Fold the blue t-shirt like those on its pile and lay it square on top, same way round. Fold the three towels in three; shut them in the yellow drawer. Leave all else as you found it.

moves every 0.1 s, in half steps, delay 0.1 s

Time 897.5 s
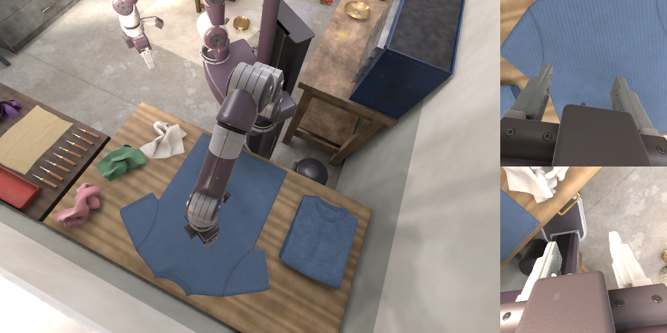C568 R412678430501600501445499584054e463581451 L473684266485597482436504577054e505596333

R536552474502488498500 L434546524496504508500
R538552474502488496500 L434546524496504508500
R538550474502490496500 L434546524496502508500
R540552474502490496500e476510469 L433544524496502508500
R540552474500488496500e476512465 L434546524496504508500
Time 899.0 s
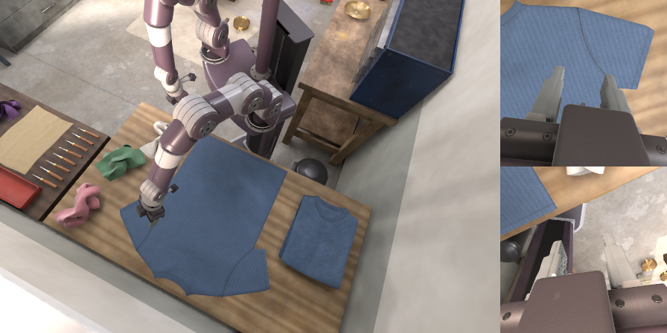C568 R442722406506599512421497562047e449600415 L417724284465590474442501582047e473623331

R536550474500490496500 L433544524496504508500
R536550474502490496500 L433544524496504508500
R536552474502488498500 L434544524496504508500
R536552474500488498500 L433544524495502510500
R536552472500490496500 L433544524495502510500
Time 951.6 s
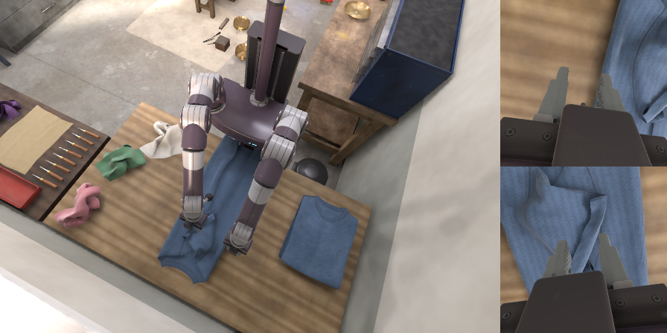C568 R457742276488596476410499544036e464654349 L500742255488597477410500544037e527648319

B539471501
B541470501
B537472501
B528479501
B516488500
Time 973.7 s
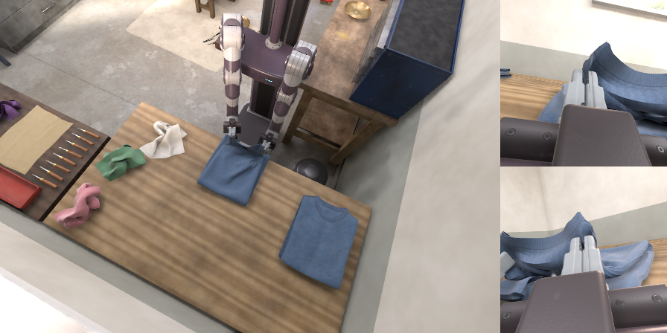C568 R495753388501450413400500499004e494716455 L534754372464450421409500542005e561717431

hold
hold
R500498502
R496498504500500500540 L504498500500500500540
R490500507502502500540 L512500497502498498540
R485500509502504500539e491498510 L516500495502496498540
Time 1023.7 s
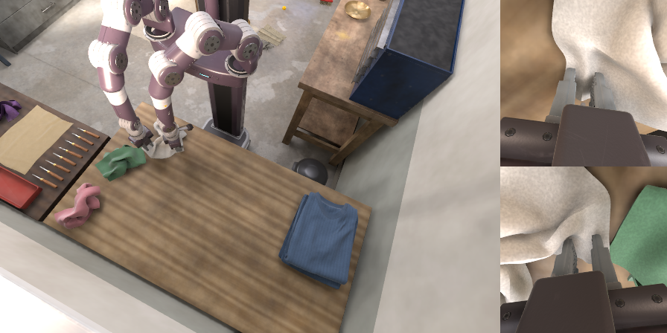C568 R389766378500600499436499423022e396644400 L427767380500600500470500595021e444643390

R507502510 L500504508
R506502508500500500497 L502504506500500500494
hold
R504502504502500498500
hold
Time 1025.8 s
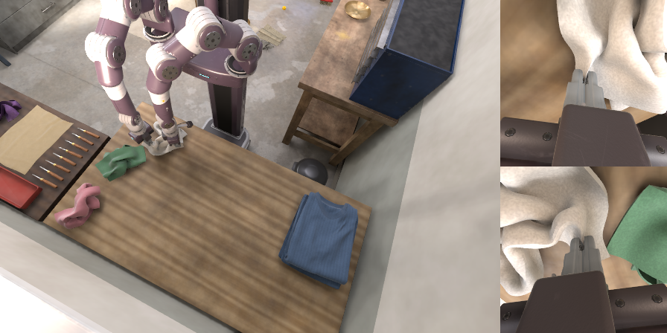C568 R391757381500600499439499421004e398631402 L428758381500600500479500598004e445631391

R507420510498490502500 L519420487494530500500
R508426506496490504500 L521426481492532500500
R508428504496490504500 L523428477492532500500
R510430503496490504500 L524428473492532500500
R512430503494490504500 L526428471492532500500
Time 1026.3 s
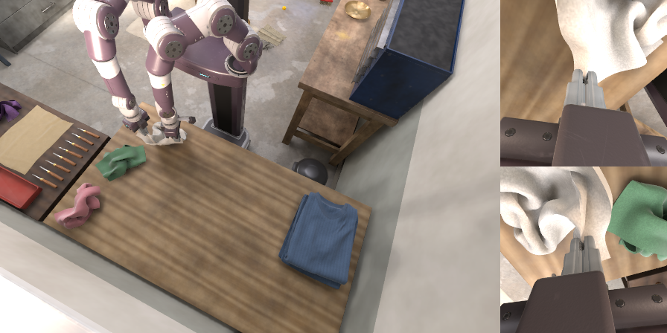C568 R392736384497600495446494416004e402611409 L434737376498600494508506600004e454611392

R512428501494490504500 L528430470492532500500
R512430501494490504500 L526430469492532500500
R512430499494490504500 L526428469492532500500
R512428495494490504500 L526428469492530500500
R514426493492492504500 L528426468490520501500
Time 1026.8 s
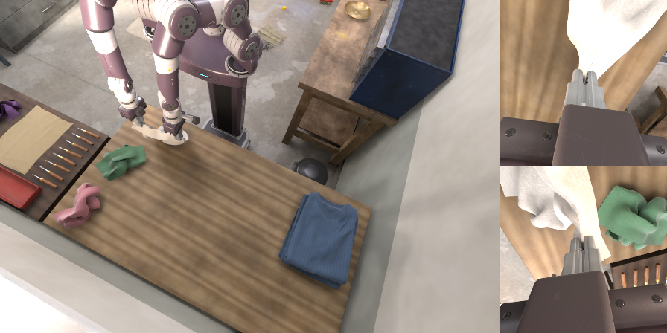C568 R395716383494599488454486412004e407595419 L440718368494599488537513592004e465594392

R517426491490496505500 L530426470486510503500
R521424487488498507500 L530424470484504505500
R525424485486500507500 L532422468486500505500
R527422484486500507500 L532420466486500505500
R527422482486500507500 L532420468484500505500
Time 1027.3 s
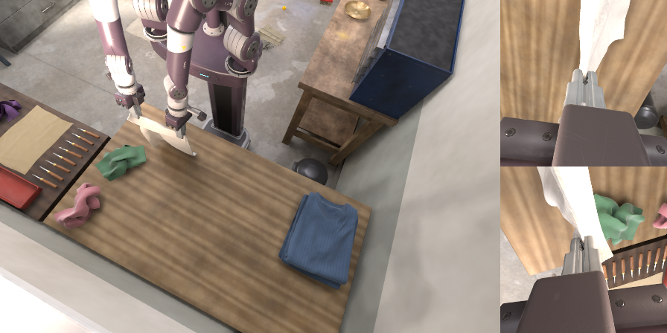C568 R401695380489596476458473413004e414582435 L448697360488597477542526587004e480580400

R527424482486500507500 L532420468484500505500
R525422483488500507500 L534420470484498505500
R523420483488500507500 L534418472484498505500
R521420485486500507500 L531416476484500505500
R519418487486502507500 L529414478486500505500
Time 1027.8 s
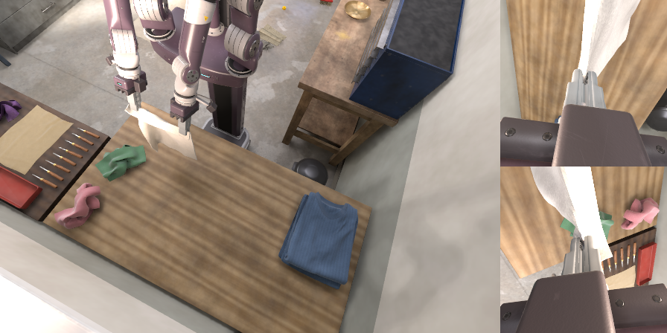C568 R409674374483591462461459418004e419575450 L456675352481591463540541582004e494570413

R517418489487502509500 L527414478486498505500
R515416487487500509500e503494524 L527414478484498505500e535476548
R513416487488500507500 L527414480484498505500
R511416487486502507500 L525414479486498505500
R511418489487502509500 L525416481486498505500
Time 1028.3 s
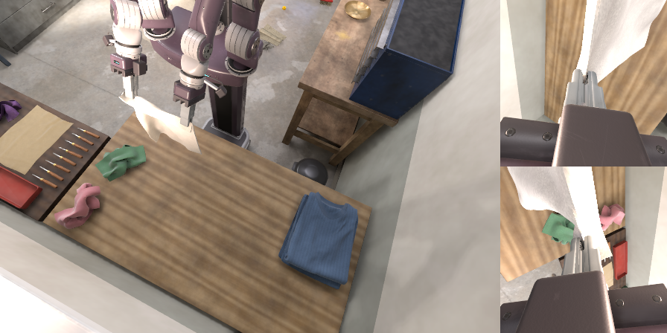C568 R414650370478584450464446425004e420571461 L462652347475584451537554575004e504565427

R507432490489502509500 L521430487488498503500
R502450494494502506500 L517448491490498501500
R498474498498502504500 L510472493
L504490494496500500500
hold
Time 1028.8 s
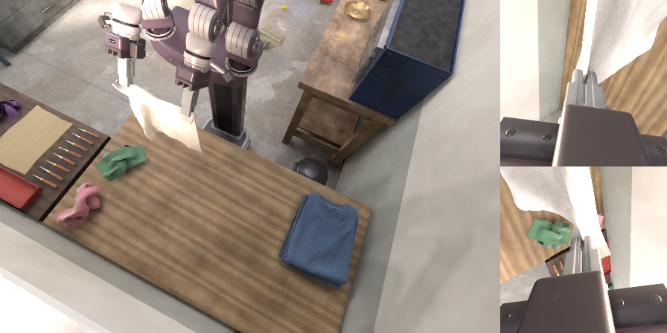C568 R417637368474579444466439429004e420569464 L465639345473579445535561571004e507565434

L504498496
hold
hold
hold
hold
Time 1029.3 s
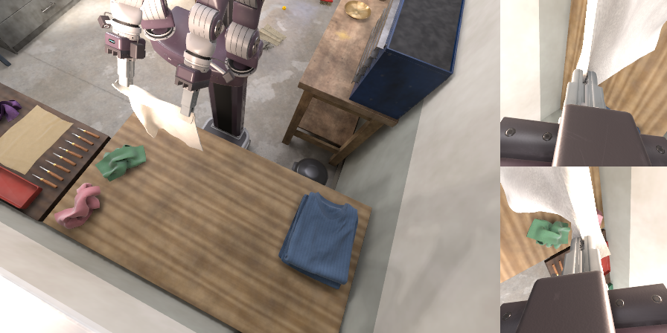C568 R417637368474579444466439429004e420569464 L465639345472579445535561571004e507565434

L504498496
hold
hold
hold
hold
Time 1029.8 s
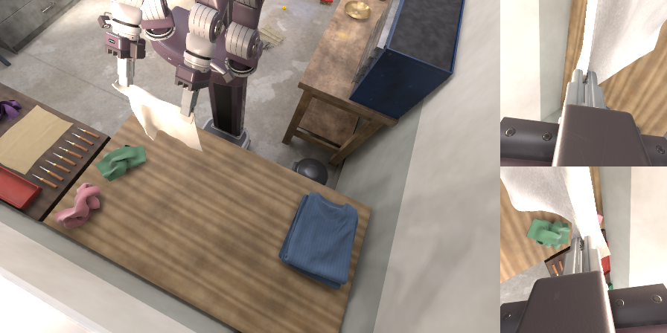C568 R417637368474579444466439429004e420569464 L465639344472579445535561571004e507565434

hold
hold
hold
hold
hold
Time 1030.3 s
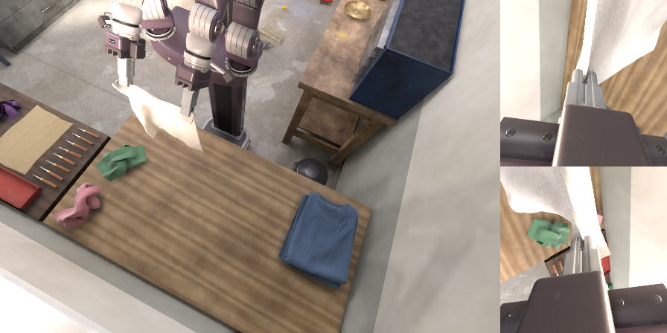C568 R417637368474579444466439429004e420569464 L465639344472579445535561571004e507565434

hold
hold
hold
hold
hold
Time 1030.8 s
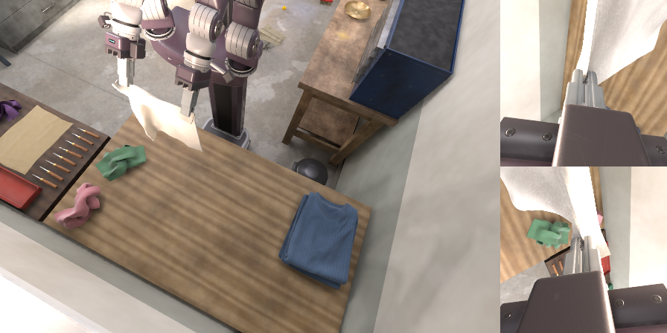C568 R417637368474579444466439429004e420569464 L465639344472579445535561571004e507565434

hold
hold
hold
hold
R492502502 L504500494e500514502
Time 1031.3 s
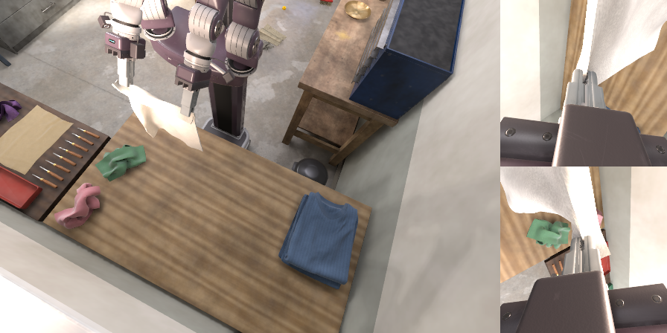C568 R417637368474579444466439429004e420569464 L465639344472579445535561571004e507565434

R490514491500502502500e503508486 L499510484498498500500e495512490
R487528477498502504500e506502468 L494524472496498500500e486502469
R482542459496502504500e503500478 L489542455494498502500e473492442
R479558447496502504500 L481556445494498502500e466498426
R477562443496502504500 L477560441492498502500e465508420
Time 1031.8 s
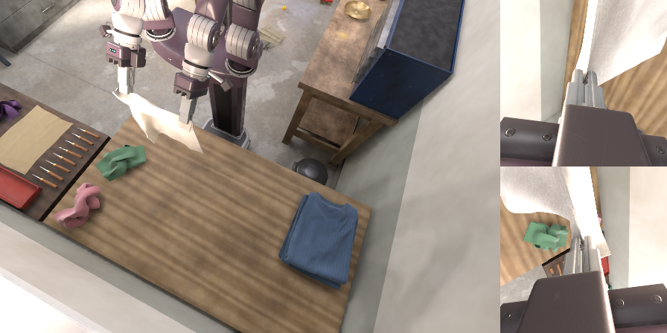C568 R415644361474577442466436431004e421572454 L462646338472578444534563570004e502566422

R477562443496502504500e507510418 L477560439492500504500e466526426
R479562443494500504500 L479558439494500504500
R479562441 L481560439494498502500
R473558438 L475558438
R470560434 L472558434
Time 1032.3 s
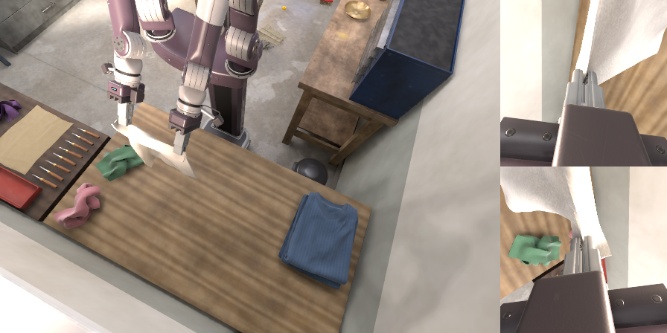C568 R409661343472575440468434432004e421580432 L456663320471575441533566568004e493578403

R468560432 L470558430
R470562432 L472560430
R475560442 L477558441
R480558457 L483556455
R487558479500502500500 L491556477500500500500
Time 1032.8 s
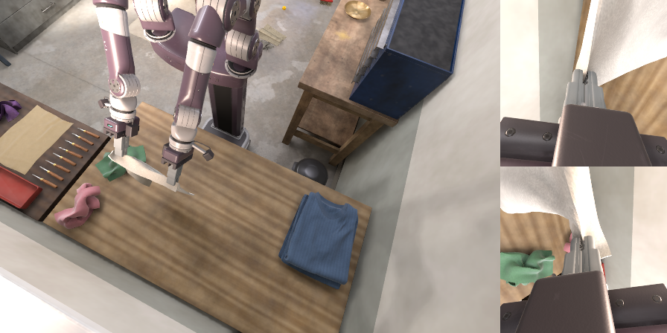C568 R402679325472575440468434432004e419595414 L449680302471575441533566568004e487595386

R494558498502502498500 L498558496502500498500
R503560514506500498500 L505560512504500496500
R508562527508500496500 L511560523506500496500
R510560535510502495500 L514560531508498496500
R512558539510500495500 L518558535510498495500
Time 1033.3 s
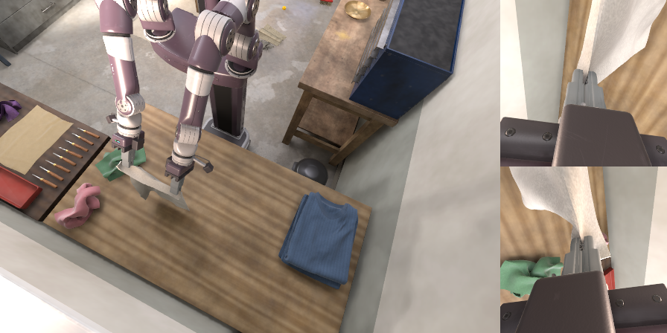C568 R403695326473579444466438429004e419604409 L450697303473579444535562571004e486606383

R514554541512500495500 L520554537512500495500
R516552543512502495500 L520554539512500495500
R517550547512502495500 L522550543512500493500
R519548551514500495500 L525548548512500493500
R521546555514500495500 L525546550512500493500
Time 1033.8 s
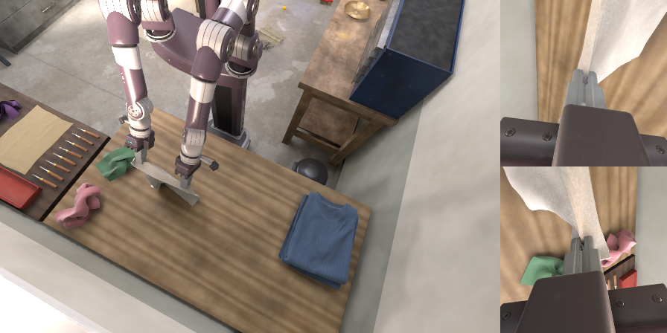C568 R408710336477585453463448423004e421608408 L454711313477585454537552577004e486610383

R523544557512500495500 L527544552512500493500
R523542557512500495500 L527544554512498493500
R523542557514502493500 L529544556512498493500
R521542557514502493500 L527542554512500493500
R521542557514500495500 L527542552512500495500
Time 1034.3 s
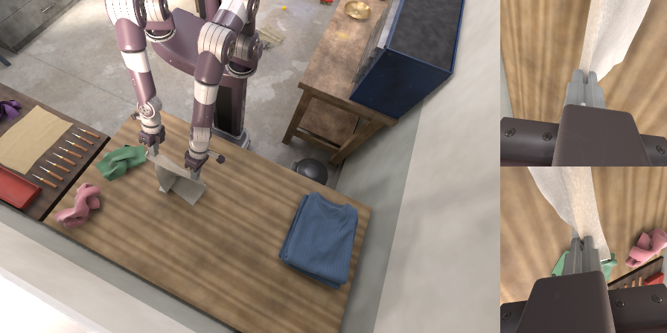C568 R415721350483591463460459418003e423611409 L461723327482591463540541582004e486613384

R521542557512500495500 L527542552512500495500
R523540557512500495500 L527540552510500493500
R523540557512500495500 L529540556512500493500
R521540559514502495500 L529540554512498493500
R521538559514502495500 L529538554512498493500
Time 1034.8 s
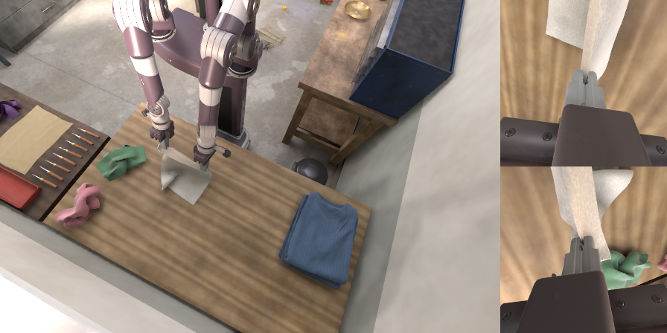C568 R422733364487595473459470414003e426616409 L468734341487596474542529586004e487617385

R523536559512500495500 L527536554510500493500
R523534561512500495500 L529534556510500495500
R522532563514500495500 L531532558512500495500
R522530563514502495500 L531530558512500493500
R522528563514502495500 L531530560512500493500
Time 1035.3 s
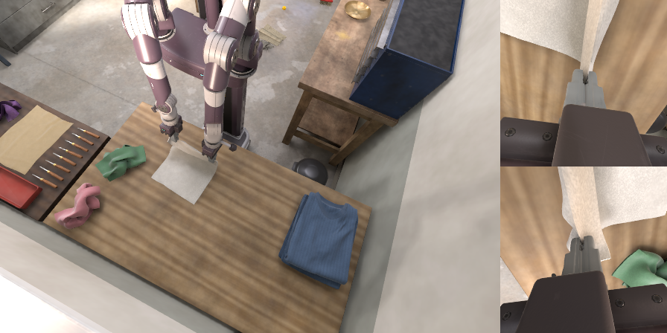C568 R429742378493598484457482411003e430620409 L475743356492598485543517589004e488622386

R522526565514500495500 L529526560510500493500
R524524566512500495500 L531524560510500493500
R524522567512500495500 L533522560512500493500
R524520566514500495500 L531520560512498493500
R519518555512502495500 L525516550508498494500
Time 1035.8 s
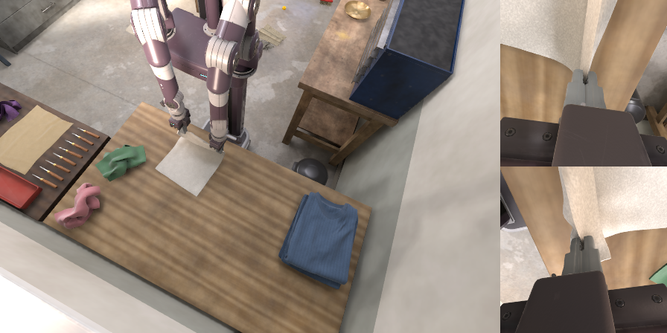C568 R437748394498600494457494410003e435624410 L483750372497600496544505590004e489625387

R512512541508500496500 L520512535506500494500
R502506528506500498500 L511504521
L504500508502500498500
L502500504
hold
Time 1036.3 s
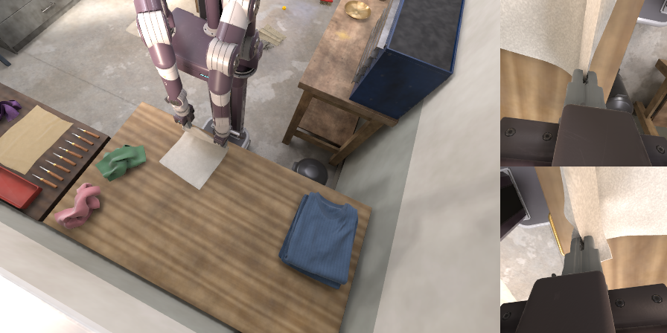C568 R440751400501600499457500410003e437625410 L486752378499600500544500590004e489626387

hold
R496504504502502502500 L496502494498502498500
R494508502502504502500 L491506485498504498500
R490512497502506502500 L487512477500506500500
R490516493502508500500 L484516471500506500500
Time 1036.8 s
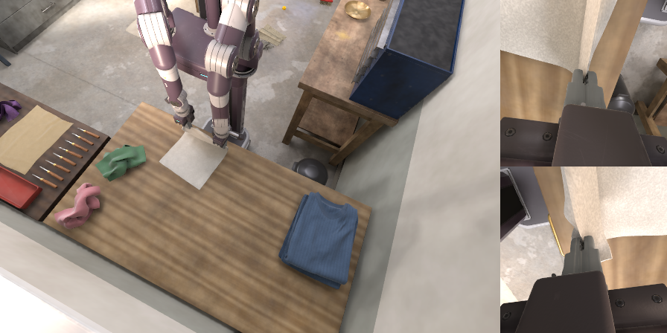C568 R439752400500600500455500411003e437626408 L484753376500600500546500589004e488627384

R490520493500508500500 L482518471500508498500
R490522493500508502500 L482520473498508498500
R490524495502510502500 L483524475498508500500
R492528498500510500500 L485526479498508500500
R492532498500508500500 L487530481500508500500
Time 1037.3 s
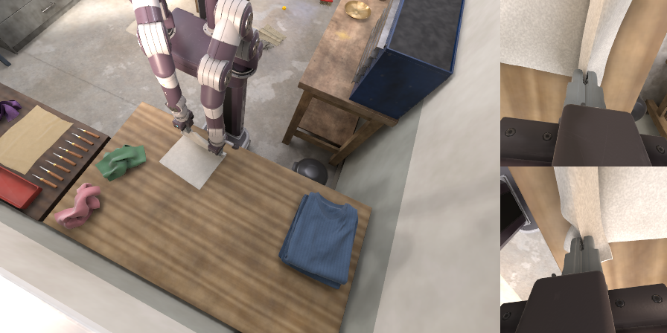C568 R438758396500600500448500415003e435633406 L480759368500600500552500586004e482633376

R492532498500506502500 L489532483500506500500
R492528500 L493528488498504500500
R494520502 L496520492
L498514498
hold
